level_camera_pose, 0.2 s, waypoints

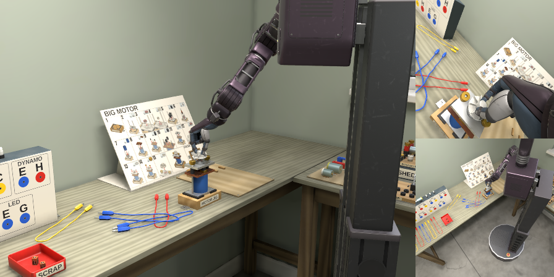R -25 429 1422, -1 100 -3, -86 1 51, 3, tips 13 29 105, 13 51 105, 6 38 53, -8 36 47, -18 35 43. Base. Camera 599, 0 26 97, 100 0 0
R494607606499600497414501551003t500500500i500500500m500500500r500500500l500500500 B500500500

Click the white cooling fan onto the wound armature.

R494610605500600497414502550000t503531484i506471485m500499501r500499500
